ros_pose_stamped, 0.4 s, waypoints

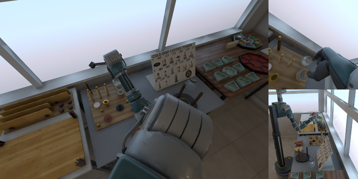R 476 -478 249, -1 0 -100, 72 -70 -1, 26, tips 15 18 124, 15 75 125, 6 44 74, -10 40 66, -21 39 59. Base. Head -61 53. Camera 88 -70 804, 29 -53 -80, -88 -48 0
pose: {position: {x: 0.4757, y: -0.4784, z: 0.2493}, orientation: {x: -0.921, y: -0.388, z: 0.005, w: 0.003}}
gripper: {position: 0.0260}
thumb: {thumb_x: 0.0151, thumb_y: 0.0184, thumb_z: 0.1241}
index: {index_x: 0.0152, index_y: 0.0749, index_z: 0.1254}
middle: {middle_x: 0.0063, middle_y: 0.0439, middle_z: 0.0745}
ring: {ring_x: -0.0099, ring_y: 0.0400, ring_z: 0.0660}
little: {little_x: -0.0211, little_y: 0.0386, little_z: 0.0593}
base: {forward: 0.0000, left: 0.0000, turn_left: 0.000}
head: {pan: -1.070, tilt: 0.921}

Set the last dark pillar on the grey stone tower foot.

pose: {position: {x: 0.6082, y: -0.4122, z: 0.2367}, orientation: {x: -0.918, y: -0.395, z: 0.003, w: 0.002}}
gripper: {position: 0.0256}
index: {index_x: 0.0151, index_y: 0.0750, index_z: 0.1254}
middle: {middle_x: 0.0059, middle_y: 0.0439, middle_z: 0.0745}
ring: {ring_x: -0.0101, ring_y: 0.0402, ring_z: 0.0657}
little: {little_x: -0.0208, little_y: 0.0385, little_z: 0.0591}
base: {forward: 0.0000, left: 0.0001, turn_left: 0.000}
head: {pan: -1.069, tilt: 0.921}
